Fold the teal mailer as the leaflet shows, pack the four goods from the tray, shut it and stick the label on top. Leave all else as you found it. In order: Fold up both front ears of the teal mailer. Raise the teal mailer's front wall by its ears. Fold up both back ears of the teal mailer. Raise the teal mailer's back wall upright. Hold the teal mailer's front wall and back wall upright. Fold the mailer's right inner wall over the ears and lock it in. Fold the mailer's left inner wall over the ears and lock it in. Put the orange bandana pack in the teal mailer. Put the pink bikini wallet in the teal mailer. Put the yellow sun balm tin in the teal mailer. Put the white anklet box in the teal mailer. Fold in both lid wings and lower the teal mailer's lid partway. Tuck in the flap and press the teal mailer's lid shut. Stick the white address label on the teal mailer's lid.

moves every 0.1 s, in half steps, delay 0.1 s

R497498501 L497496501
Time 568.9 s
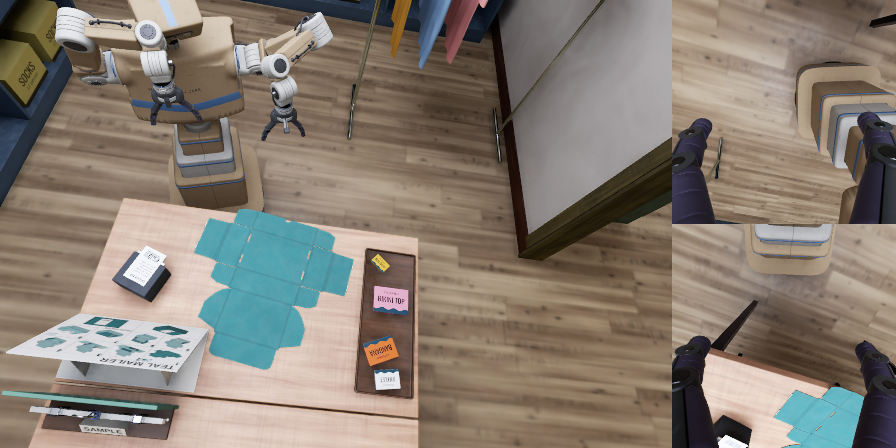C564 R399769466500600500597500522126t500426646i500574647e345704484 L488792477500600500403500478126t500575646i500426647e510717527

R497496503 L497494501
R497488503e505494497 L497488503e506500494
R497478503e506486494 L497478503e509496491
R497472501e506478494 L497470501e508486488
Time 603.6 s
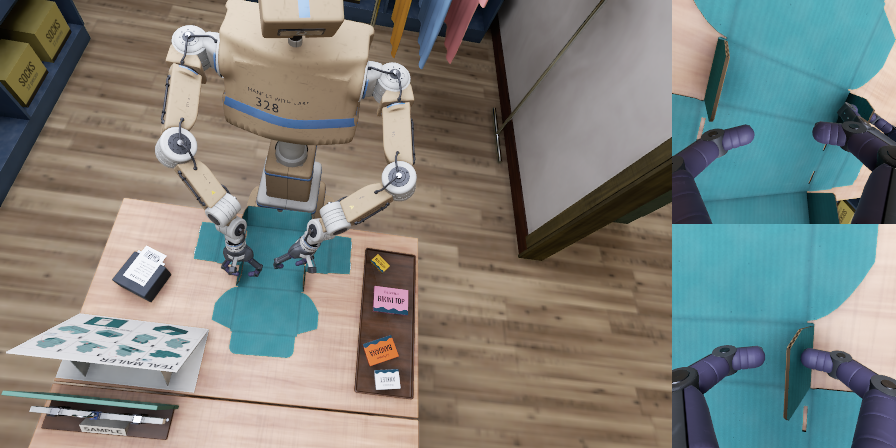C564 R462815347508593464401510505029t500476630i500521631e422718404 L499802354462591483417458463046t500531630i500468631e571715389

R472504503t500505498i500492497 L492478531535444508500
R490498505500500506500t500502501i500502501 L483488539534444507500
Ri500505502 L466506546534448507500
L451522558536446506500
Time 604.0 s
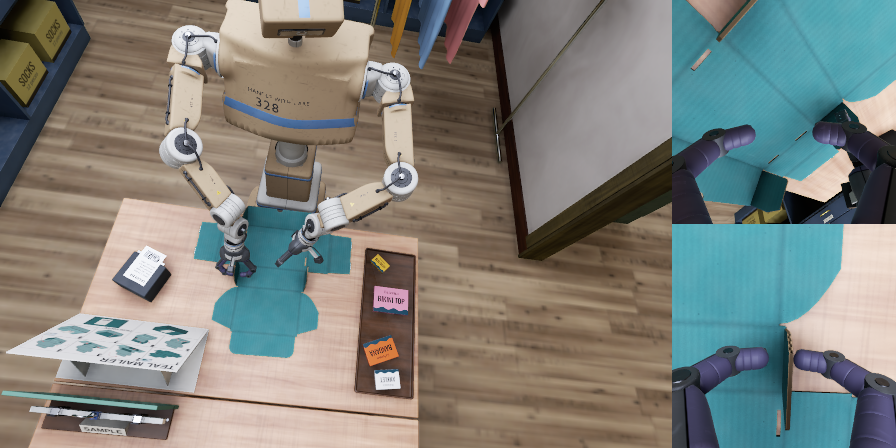C564 R457816347498593463400500505021t500479629i500517629e425718404 L497799361462592491444469423046t500531630i500469631e571716389

L446530562536446506500
L443532563534448505500
L444530559532454506500
L456526549526462504500
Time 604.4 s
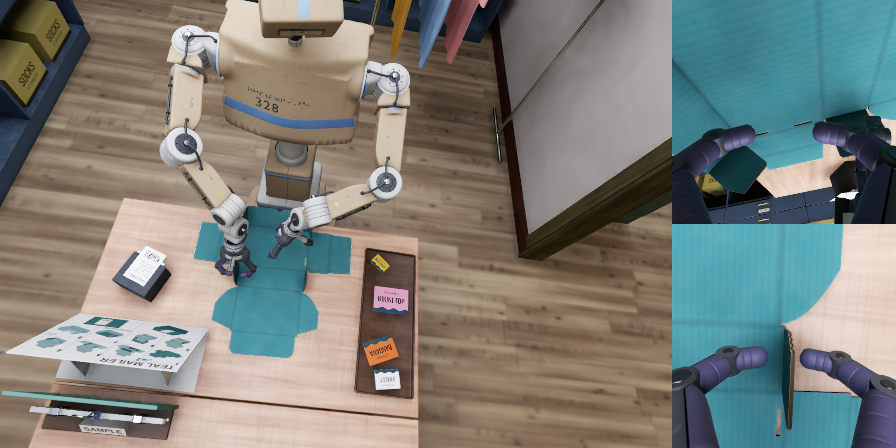C564 R457816347498593463400500505025t500479630i500521630e426717404 L484806375460592500480491402046t500531630i500469631e563725392

R499498502 L477514530514476503500
L492502512
hold
hold
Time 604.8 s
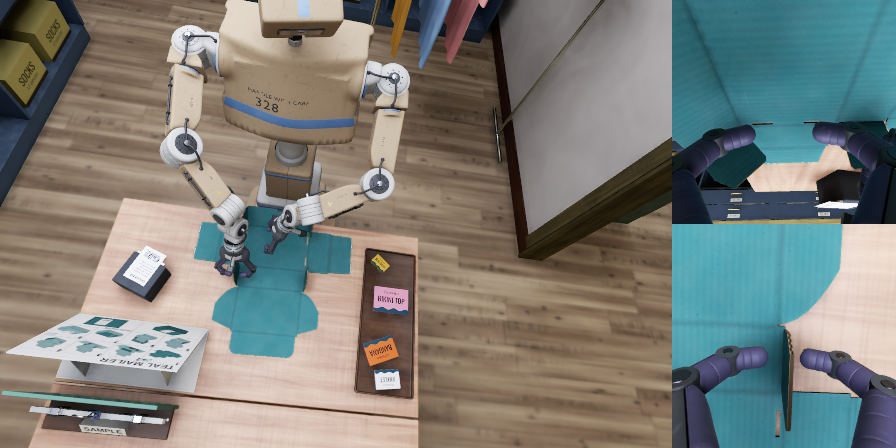C564 R456816347498593463400500505025t500479630i500521630e426718404 L480809379458591502495500400046t500531630i500469631e559731394

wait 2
R499496504
L503498503
hold
R499498504
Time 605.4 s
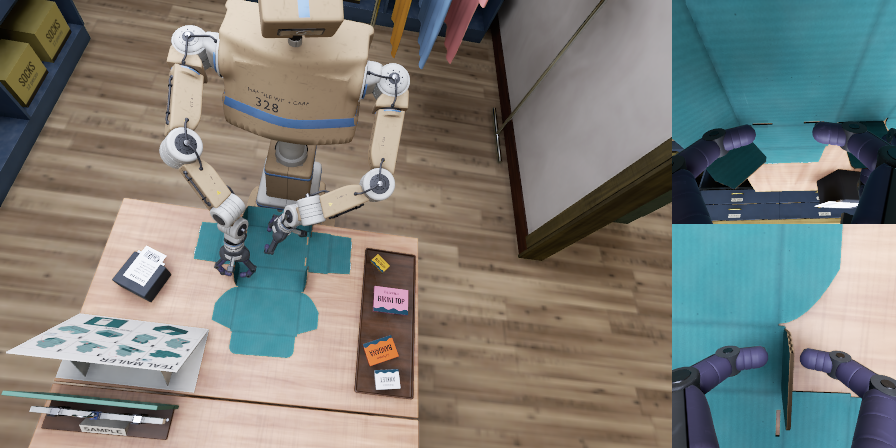C564 R456816347498593463400500505025t500479630i500521630e426718404 L480809379458591502495500400046t500531630i500469631e559731394

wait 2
Rt500506500i500495500 Lt500504507i500487515
R499496502498500499500 L501500503t500514515
Rt500505500 L499510502t500515514
R499496502500500500500t500503500i500495500 L499524502i500493504
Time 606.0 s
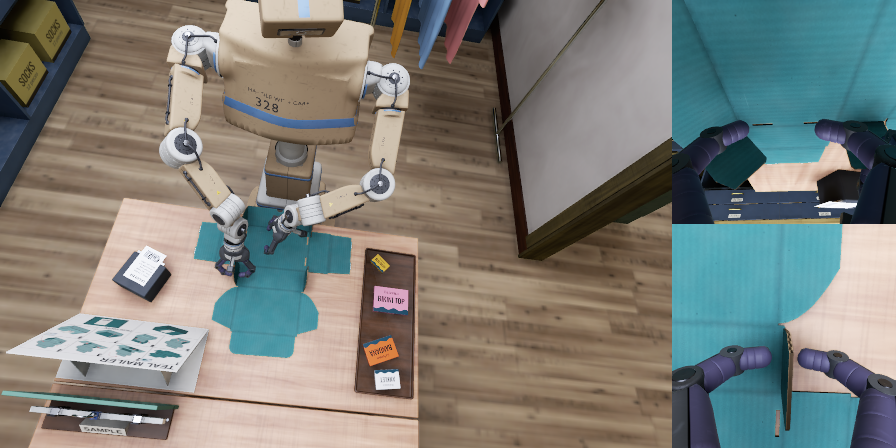C564 R456816347498593462400500505018t500483630i500518630e425718404 L480809379458591502494500400061t500537638i500459643e559731394

Rt500502500i500495500 L499536502
Rt500502500i500495500 L499540502i500497501
Rt500503500i500495500 L501534503t500502499
Rt500504500i500495500 L501524503t500502500
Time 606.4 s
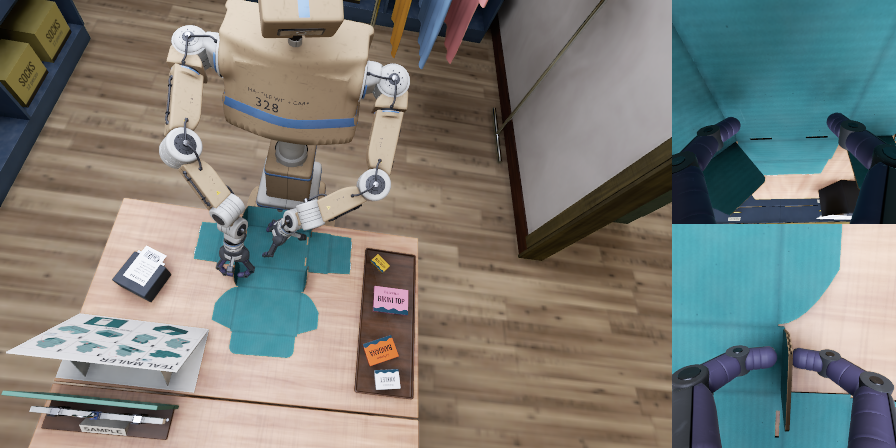C564 R456816347498593462400500505009t500486630i500512630e425718404 L480817379458591503494500400078t500547646i500452647e557734396

Rt500504500i500495500 L499518504t500501500
Rt500504500i500495500 L499512502
Rt500504500i500498500 L501510503
R499498502t500501498i500498498 L501514503
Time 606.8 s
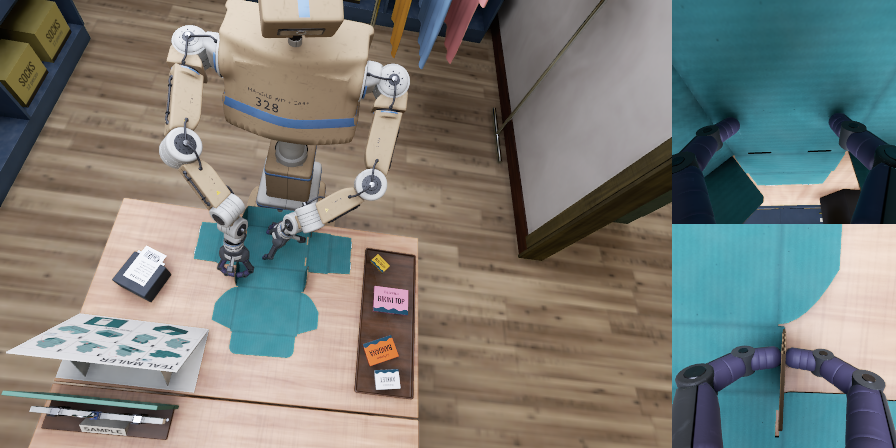C564 R456816347498593462400500505001t500490631i500508631e425718404 L479821379458591503494500400081t500549646i500452646e555736397

Rt500502497i500494496 L503514503
Rt500504495i500490493
hold
Rt500506497i500491495 Lt500500501i500502502
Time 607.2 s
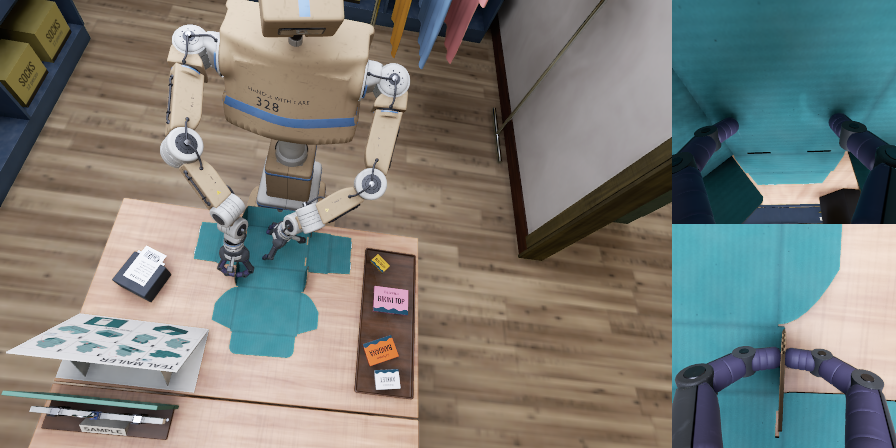C564 R456816347498593462400500505000t500491629i500506630e426718404 L479822379457590503494500400081t500548646i500451646e555736397

hold
hold
Rt500505497
R499494502
Li500503502
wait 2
R499486515
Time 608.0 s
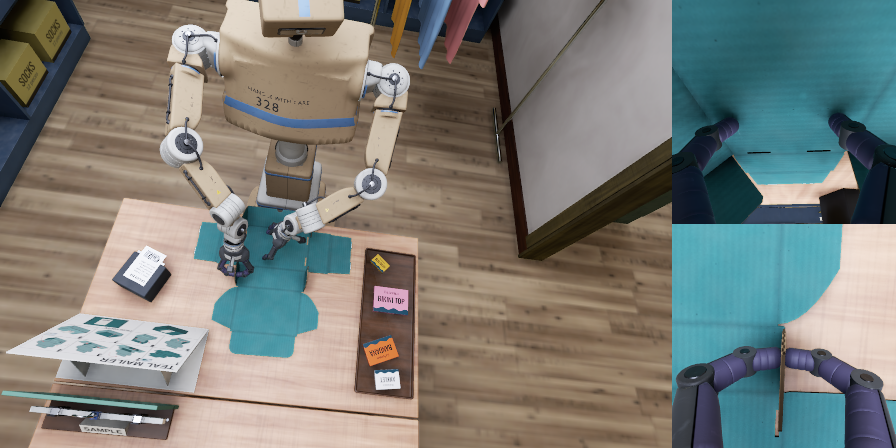C564 R456816347498593463400500505000t500492629i500506630e425718404 L480821379457590503494501400081t500548646i500451646e555736397

R501478528498500499500
R502476539497500501500 Li500504501
R501480547t500506497i500490494e484480497
R503486554498500499500e482484498
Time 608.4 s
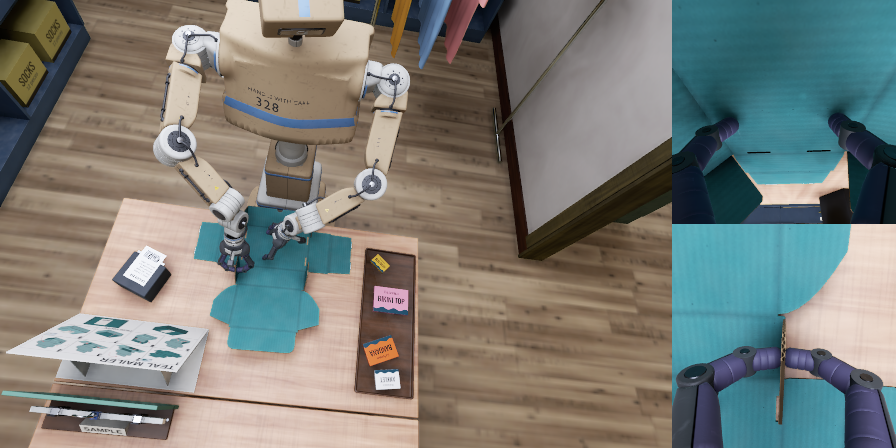C564 R456812351498592461400500506000t500491630i500506630e421715403 L480821379457590503494501400081t500548646i500451647e555736397

R502492556 Lt500501500
R502500558500500500500
R502508556499500502500
R504514552497500501500 Li500504502
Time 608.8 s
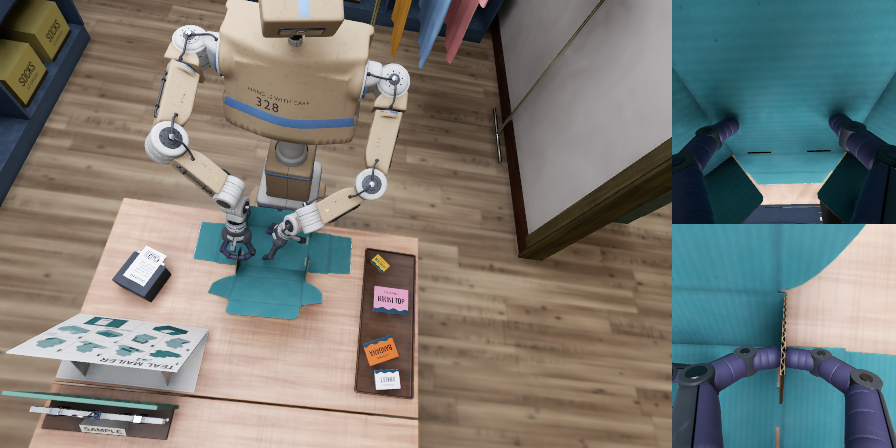C564 R457811361498591459400500506000t500492630i500506630e417712403 L480821379457590503494501400081t500549646i500451646e555736397

R503518547
R501522542 Li500505502
R501522534500498500500
R501514523
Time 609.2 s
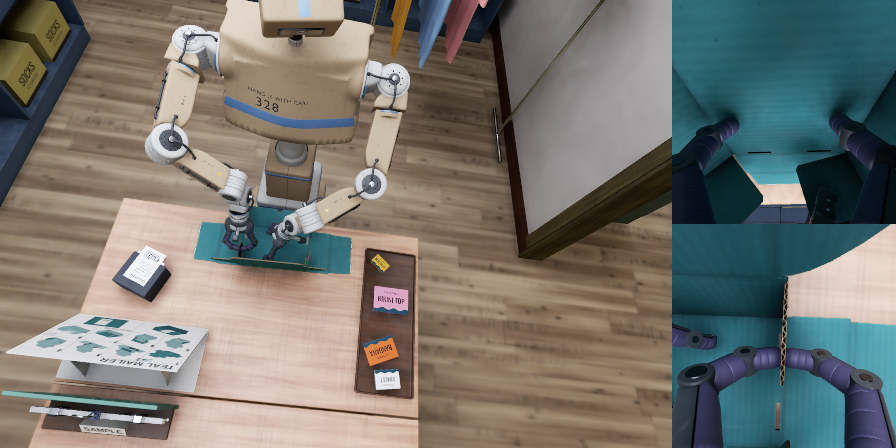C564 R457814370497591458400500506000t500492630i500506630e417715404 L480821379457590503494501400081t500549646i500451647e555736397

R500504513500500500500
hold
Lt500500501i500505501
hold
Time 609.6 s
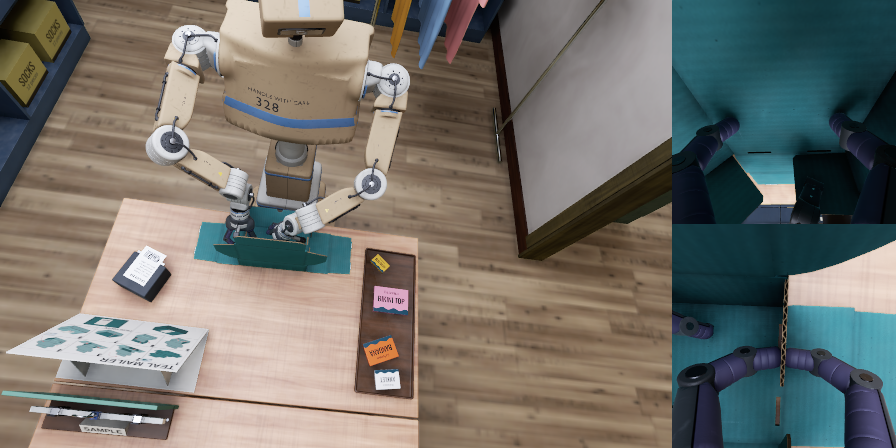C564 R458816372498590457400500506000t500491630i500506630e417717404 L480821379457590503494501400081t500549646i500452647e555736397

L501506503
L503492503
L511466506
L518436510i500500499
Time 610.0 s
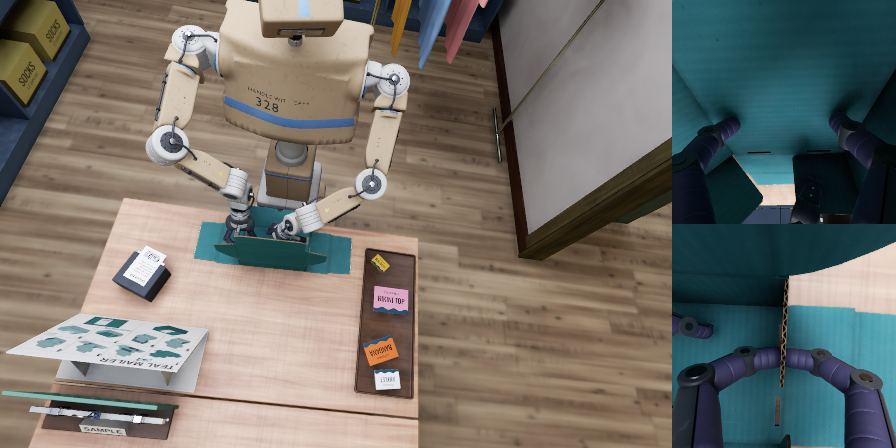C564 R458816373498590457400500506000t500492630i500506630e417717404 L480821379458591503494500400079t500549647i500454647e556736397

R501500504 L525412513t500500499i500497499
L535402516501500503500
L558410517502500507500e582462487
L580434518502500513500
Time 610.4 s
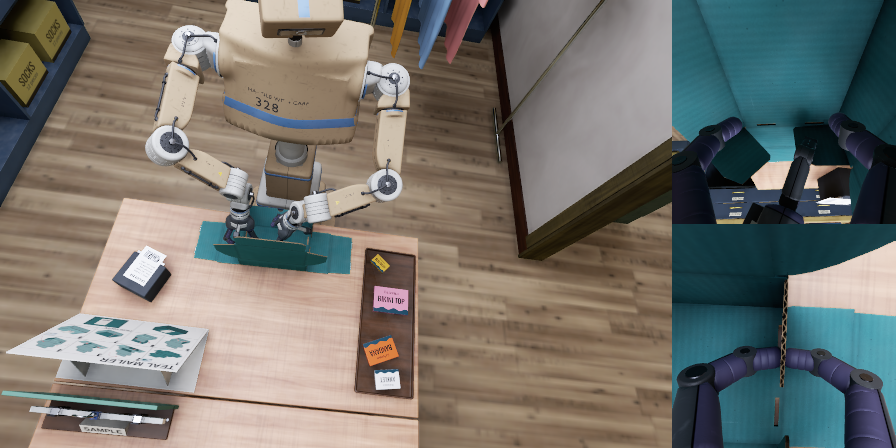C564 R458816373498590457400500506000t500492630i500506630e417717404 L485804381457590502495500400079t500549646i500453647e566730393

L600464517503502522500i500499500
L611492516504502527500
L613502515503502528500
L611504514501500528500
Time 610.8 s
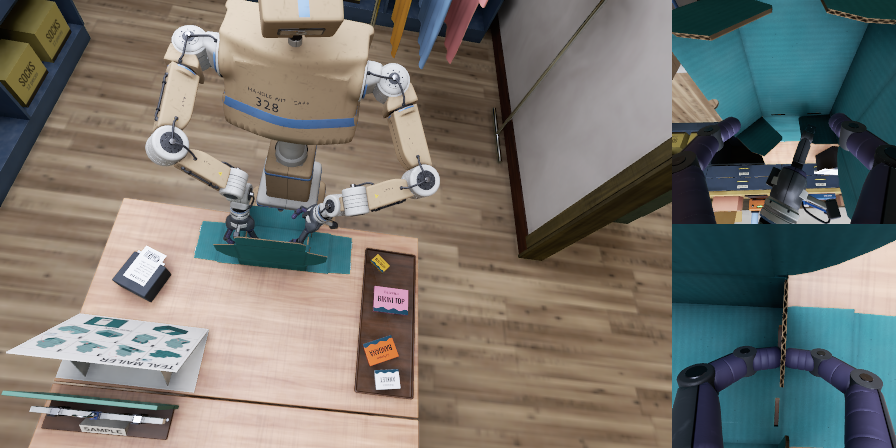C564 R458816373498590457400500506000t500492630i500506630e417717404 L505796384445583503495500400080t500549646i500452647e594728399

L595504513502500526500
L572502511502502520500
L540500507501502511500
hold
